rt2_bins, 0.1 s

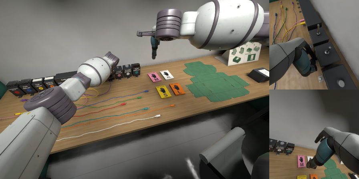R 663 -412 368, 29 -19 -94, 78 -53 35, 64, tips 22 -2 153, 22 111 154, 9 54 93. L 908 -167 36, 25 -40 -88, -17 -91 37, 1, tips 22 -42 133, 27 -71 136, 9 -56 79. Base. Head -27 47. Camera 180 -36 656, 61 -31 -73, -45 -89 0

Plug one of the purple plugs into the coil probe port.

0 128 128 128 128 128 128 147 128 131 128 128 125 124 128 128 128 125 130 134 128 128 127 249 128 130 128 127 125 128 128 127 129 128 128 128 128 128
